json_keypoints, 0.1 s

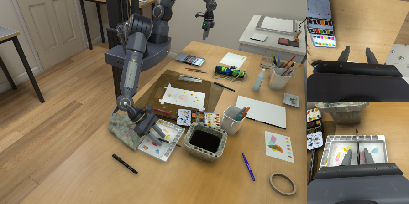R 486 -593 760, 73 8 -68, 11 -99 0, 36. L 348 364 872, 0 0 -100, -2 100 0, 50. Base. Camera 745 -1110 1438, -39 67 -63, 87 50 1
{"right": {"points": [398.5, -603.1, 841.8, 482.9, -565.0, 760.4, 489.1, -621.0, 760.1]}, "left": {"points": [348.4, 364.4, 991.8, 347.5, 399.3, 871.8, 348.6, 329.3, 871.9]}, "base": [0.0, 0.0, 0.000]}

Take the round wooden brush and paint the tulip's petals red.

{"right": {"points": [397.7, -602.6, 842.3, 484.3, -583.0, 761.0, 486.6, -603.2, 761.0]}, "left": {"points": [348.4, 364.5, 991.8, 347.5, 399.3, 871.8, 348.6, 329.3, 871.9]}}
